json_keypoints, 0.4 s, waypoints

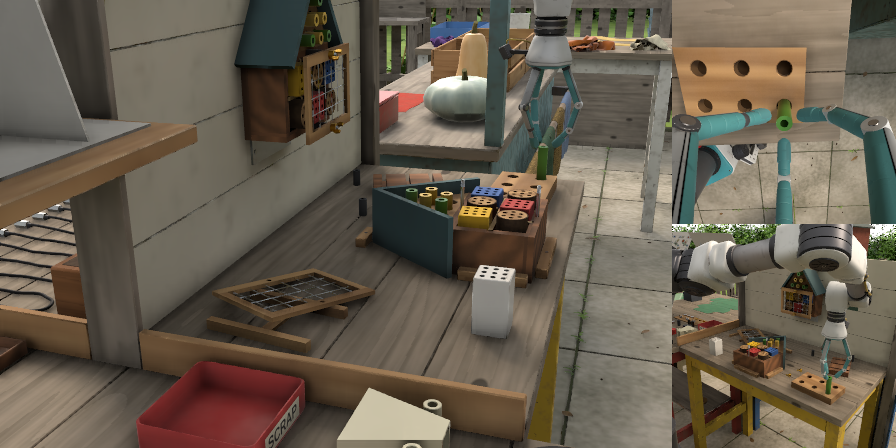R 196 -596 953, 0 0 -100, -85 -52 0, 32, tips 0 -22 199, 19 11 199, -19 11 199. Base. Camera 738 820 1310, -9 -94 -34, -99 10 -2
{"arm": {"points": [196.0, -596.0, 1072.9, 217.8, -582.4, 952.9, 173.3, -609.7, 953.0], "thumb": [0.0, -22.5, 199.0], "index": [19.5, 11.2, 199.4], "middle": [-19.4, 11.4, 199.5]}, "base": [0.0, 0.0, 0.000]}

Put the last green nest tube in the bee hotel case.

{"arm": {"points": [195.8, -596.0, 1053.6, 217.8, -582.4, 933.6, 173.0, -609.9, 933.7], "thumb": [0.0, -22.2, 198.9], "index": [19.9, 11.3, 199.3], "middle": [-19.9, 11.5, 199.4]}, "base": [0.0, -0.2, 0.000]}
